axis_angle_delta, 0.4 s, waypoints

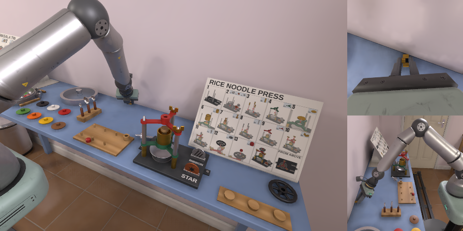R 698 47 16, 55 28 -78, 45 -90 0, 19. Base. Camera -41 -518 490, 80 31 -51, 41 -91 9

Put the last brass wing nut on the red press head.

position: -3.8 -1.3 2.4; rotation: -0.03 0.16 -0.99 15.8; gripper: 0.0
